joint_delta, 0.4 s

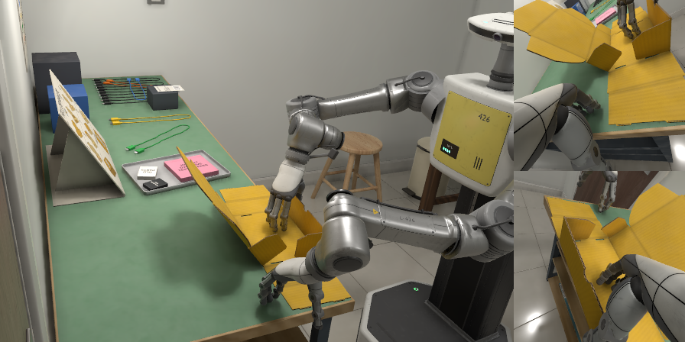R joints 62 42 -56 110 59 -82 43, 645 -81 831, -17 -10 -98, 84 50 -20, 88, tips 11 1 133, 25 97 135, 6 113 135, -11 101 131. L joints 68 33 -35 51 82 -81 -47, 811 228 826, -4 6 -100, -37 92 7, 104, tips 9 10 133, 25 -111 135, 7 -112 135, -12 -113 132. Torso joints 589. Base. Camera 1268 853 1510, -43 -79 -44, -89 45 7

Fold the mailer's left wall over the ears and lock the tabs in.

R503499500496506497498497t500500500i501503500m501489500r500500500 L441534507624488506556500t500500500i500498499m500500500r500500500 B500500500
